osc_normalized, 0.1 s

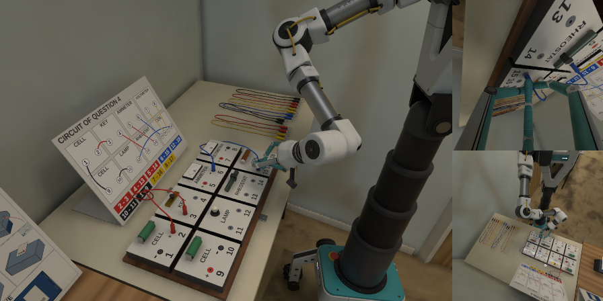R 420 -38 78, 48 -58 -66, 76 -10 64, 16, tips 0 4 195, 14 12 198, 19 -9 178. Base. Camera 444 753 711, 9 -79 -60, -99 -12 0

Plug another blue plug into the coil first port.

[0.001, 0.001, -0.003, 0.000, 0.000, 0.000, 0.83, 0.000, -0.015, 0.003, 0.000, 0.000, 0.000, 0.000, 0.000, 0.000, 0.000, 0.000, 0.000]
